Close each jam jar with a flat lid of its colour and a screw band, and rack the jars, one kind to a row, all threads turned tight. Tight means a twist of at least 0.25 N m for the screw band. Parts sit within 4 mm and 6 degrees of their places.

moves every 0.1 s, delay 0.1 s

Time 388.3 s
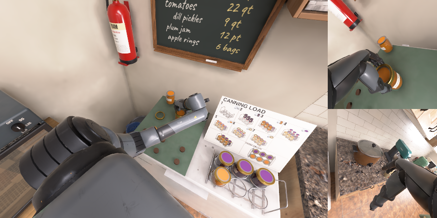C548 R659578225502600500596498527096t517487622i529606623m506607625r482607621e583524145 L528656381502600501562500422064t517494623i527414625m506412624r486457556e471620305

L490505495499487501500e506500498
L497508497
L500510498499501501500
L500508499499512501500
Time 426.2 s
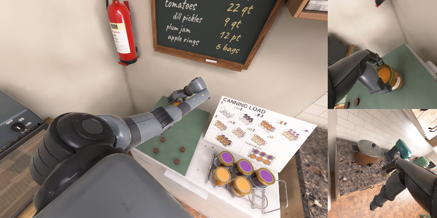C548 R659578225502600500596498527096t517487622i529606623m506607625r482607621e582524145 L525658403500600501596500471064t517494623i527414624m506413624r486457556e499598321

L500507499500512500500
L500506498499524500500
L500506497499534500500
L500507497499540500500
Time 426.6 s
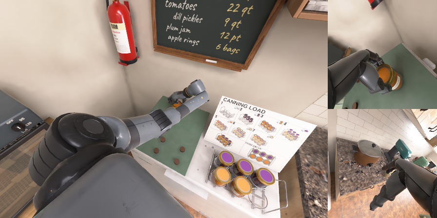C548 R659578225502600501596498527096t517487622i529606623m506607625r482607621e583524145 L525659404501600501586500450064t517494623i527414624m506412624r486457556e490607318

L500507497499542501500
L499507497499542501500
L499507497499543500500
L498507497499543500500e456508495
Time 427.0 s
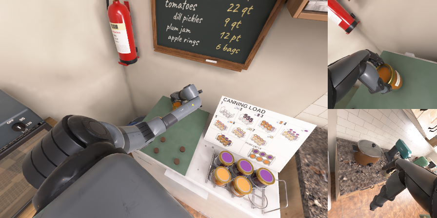C548 R659578225502600501596498527096t517487622i529606623m506607625r482607621e583524146 L526659404501600501533500406064t517494623i527414624m506412624r486457556e473616312

L498508497499542501500e457503499
L497508498499542500500e461499502
L497508498499543500500e464494505
L497508498499543500500e467488509
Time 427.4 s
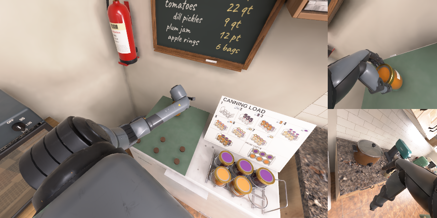C548 R659577225502600501596498527096t517487622i529606623m506607625r482607621e583524146 L526659403500600501471501404064t517494623i527414624m506412624r486457556e456615314

L496508498499542500500e471483514
L496509499499542500500
L496509499499542500500
L495509499499542500500
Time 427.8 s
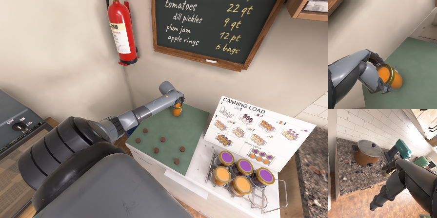C548 R659578225502600501596498527096t517487622i529606623m506607625r482607621e583524146 L526659403500600501425501434064t517494623i527414624m506412624r486457556e447606322

L495509500498542501500
L495509500498542501500
L496509500499541500500
L496508500499537500500
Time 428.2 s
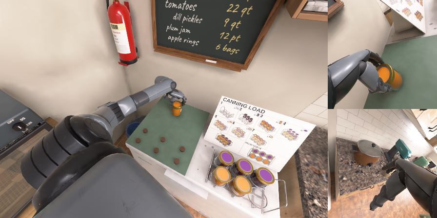C548 R659578225502600501596498527096t517487622i529606623m506607625r482607621e583524146 L525659403501600501400501490064t517494623i527414624m506412624r486457556e453597332

L496508500498523500500
L497508500
L497508500499502501500
hold
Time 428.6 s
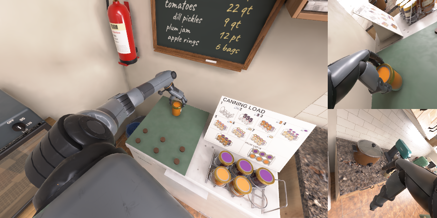C548 R659578225502600501596498527096t517487622i529606623m506607625r482607621e582524146 L525660403501600501402501518064t517494623i527414624m506412624r486457556e459594335

hold
L497501500
L497494500500498501500
L498493500500488500500
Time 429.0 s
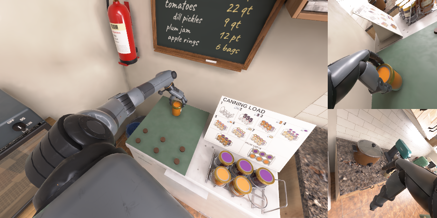C548 R659578225502600500596498527096t517487622i529606623m506607625r482607621e582524145 L525659402500600500402500518064t517494623i527414624m506412624r486457556e458594334

L500493500500476500500
L500495498500466500500
L501496497501461500500e474517480
L502497497501459499500
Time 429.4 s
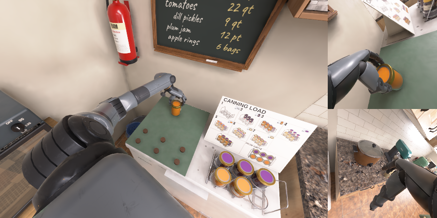C548 R659577225502600500596498527096t517487622i529606623m506607625r482607621e583524145 L524658402499600500403499478064t517494623i527414624m506412624r486457556e447599327

L503498499501459499500
L503498500501458499500
L503498500501458500500
L503498500501458500500
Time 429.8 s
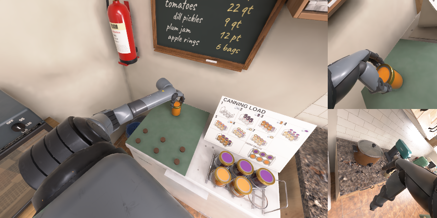C548 R659578225502600500596498527096t517487622i529606623m506607625r482607621e583524145 L525658402501600499434500425064t517494623i527414624m506412624r486457556e446608319

L502497500501458501500
L502498500501458501500
L502498501501458501500
L502498500501458501500
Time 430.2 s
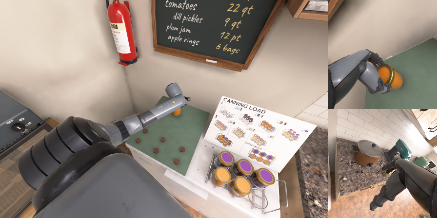C548 R659578225502600500596498527096t517487622i529606623m506607625r482607621e583524145 L525658402501600500492500400064t517494623i527414624m506412624r486457556e459615314

L501497500501459501500
L501497500501459501500
L501497500500458501500
L501497500500458501500
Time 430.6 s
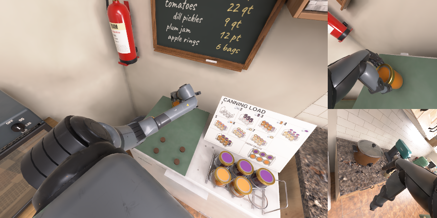C548 R659578225502600500596498527096t517487622i529606623m506607625r482607621e583524145 L525658403502600500552500415064t517494623i527414624m506412624r486457556e478613315

L501497500500459501500
L500499501500460501500
L499501500500464501500
L499505499500479501500
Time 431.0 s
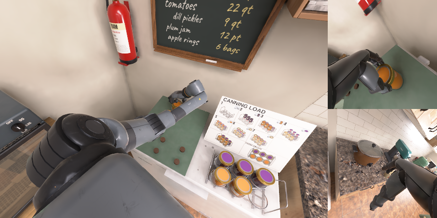C548 R659578225502600500596498527096t517487622i529606623m506607625r482607621e582524145 L525658403501600501592499460064t517494623i527414624m506412624r486457556e496600320

L500508499500495501500
L500506499500511501500
L500506497499524500500
L499506497499534500500e458535487
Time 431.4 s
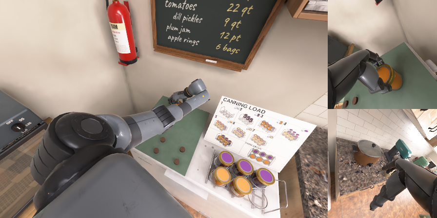C548 R659578225502600500596498527096t517487622i529606623m506607625r482607621e583524145 L526660404501600501592500461064t517494623i527414624m506412624r486457556e494603320

L499507497499540500500
L499507497499543501500
L498507496499543501500
L498507496499543500500
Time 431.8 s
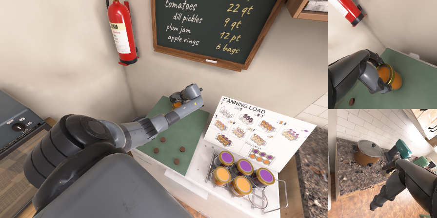C548 R659578225502600501596498527096t517487622i529606623m506607625r482607621e583524145 L526660404501600501555501416064t517494623i527414624m506412624r486457556e475614315

L498508497499543500500
L497508497499543501500e457502498
L497508497499542501500e459497502
L496508497499542500500e462492505
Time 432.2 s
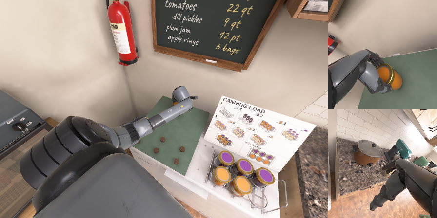C548 R659578225502600501596498527096t517487622i529606623m506607625r482607621e583524146 L526660403500600501494501400064t517494623i527414624m506412624r486457556e458614315

L496508497499543500500e466487509
L496509498499543500500e471482514
L495509498499542500500
L495509499499543500500
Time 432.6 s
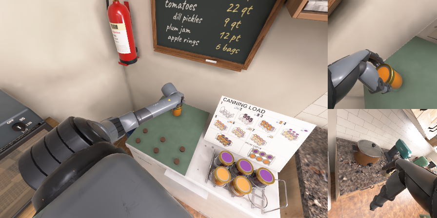C548 R659578225502600501596498527096t517487622i529606623m506607625r482607621e583524146 L526660403501600501436501423064t517494623i527414624m506412624r486457556e446606321

L494510499499543501500
L494509500499542501500
L494509501498542501500
L495509501498541500500
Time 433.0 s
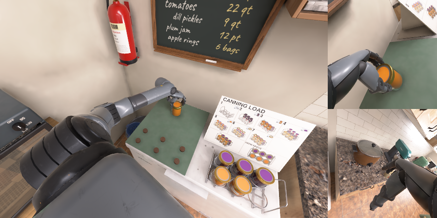C548 R659578225502600501596498527096t517487622i529606623m506607625r482607621e583524146 L525660403500600501402500483064t518494623i527413624m506412624r486457556e449596332

L496509500499537500500
L497508500499523501500
L498508500499509501500
hold
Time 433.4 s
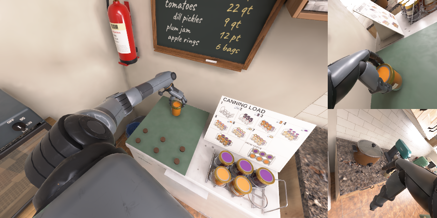C548 R659578225502600501596498527096t517487622i529606623m506607625r482607621e582524146 L525660403501600501401501517064t518494623i527413624m506412624r486457556e458592336

L497508500
Lt501473497i499513500m500513498
L498504500t500491500i500505500m500505500
L498499500t500501500i500499500m500499500
